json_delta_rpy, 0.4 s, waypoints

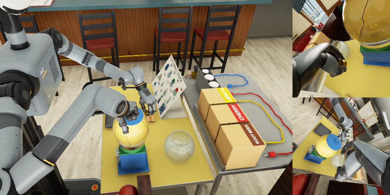R 453 -205 462, 20 -5 -98, 19 98 -1, 27, tips 17 16 108, 27 76 109, 6 43 75, -13 40 67. L 543 115 231, 0 0 -100, -67 74 0, 19, tips 18 -31 123, 25 -66 124, 6 -67 124, -14 -43 57. Base. Camera 482 -806 1077, 5 78 -63, 100 -6 1

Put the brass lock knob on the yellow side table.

{"right": {"position": {"x": 2.4, "y": 100.5, "z": -8.8}, "rotation": {"roll": 1.6, "pitch": 6.8, "yaw": 3.7}, "thumb": {"thumb_x": -0.2, "thumb_y": 0.2, "thumb_z": -0.3}, "index": {"index_x": -0.3, "index_y": 0.4, "index_z": 0.1}, "middle": {"middle_x": 0.0, "middle_y": 0.0, "middle_z": 0.1}, "ring": {"ring_x": 0.0, "ring_y": 0.0, "ring_z": 0.1}}, "left": {"position": {"x": 17.4, "y": 28.2, "z": -90.7}, "rotation": {"roll": 0.0, "pitch": -0.3, "yaw": -3.4}, "grip": 0.05, "thumb": {"thumb_x": 3.0, "thumb_y": -31.0, "thumb_z": -14.0}, "index": {"index_x": -0.9, "index_y": 16.5, "index_z": -5.3}, "middle": {"middle_x": 0.0, "middle_y": 15.7, "middle_z": -6.6}, "ring": {"ring_x": 0.1, "ring_y": 0.4, "ring_z": 0.0}}, "base": {"forward": -0.1, "left": 0.0, "turn_left": 0.0}}
